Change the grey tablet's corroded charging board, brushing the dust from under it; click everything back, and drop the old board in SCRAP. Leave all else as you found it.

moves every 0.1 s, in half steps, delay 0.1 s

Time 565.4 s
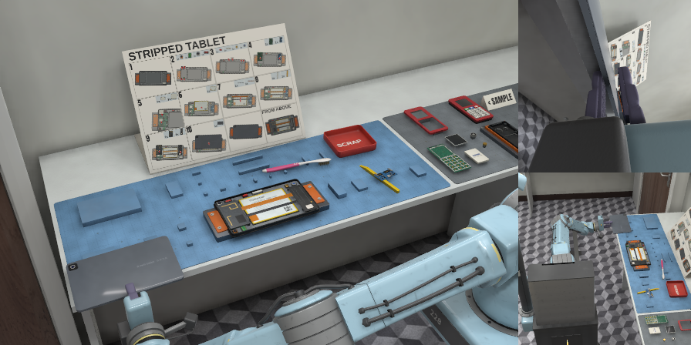C537 R433721448461491592504400492016e516676388

hold
R500502500
R500508500
R506508489e506508489
R510504476e509504478
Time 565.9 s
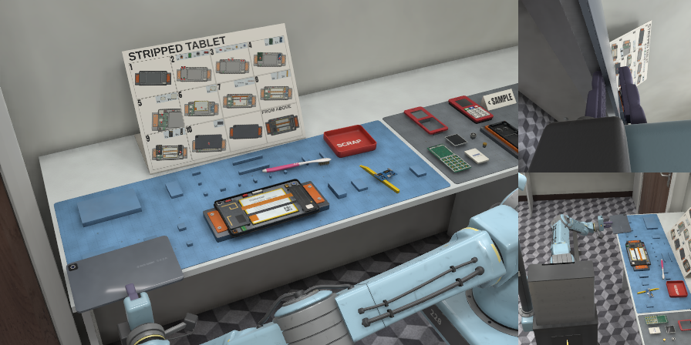C537 R433722448461492592504400492016e516676389

R508500477
R505500491
hold
R500500500
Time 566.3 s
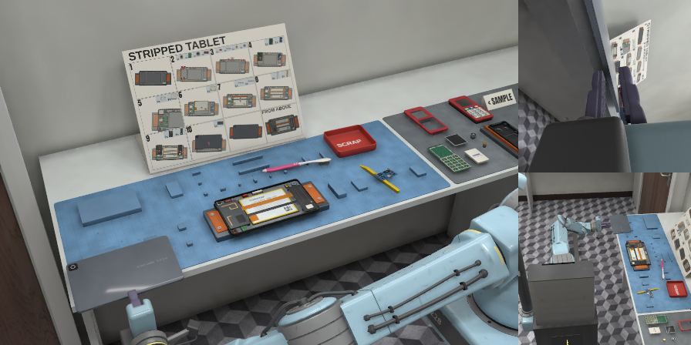C537 R435722445461492592504400492016e517676385

R500498500
R508472502
R519442503
R537440511498494499500
R554462522496488495500
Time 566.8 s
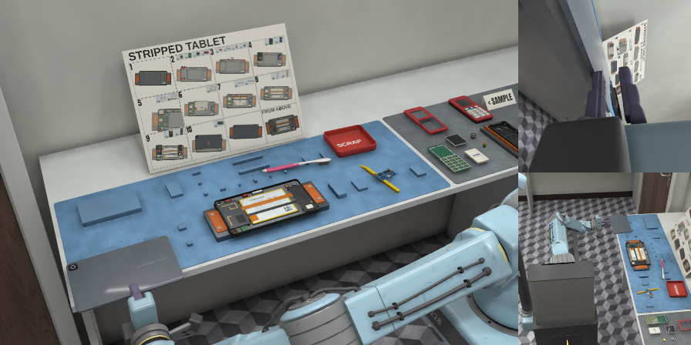C537 R437716445461492592504400492016e518670382

R566476530494484494500e534450444
R574484535494482494500
R581490539492482494500e540494442
R581492539492482494500
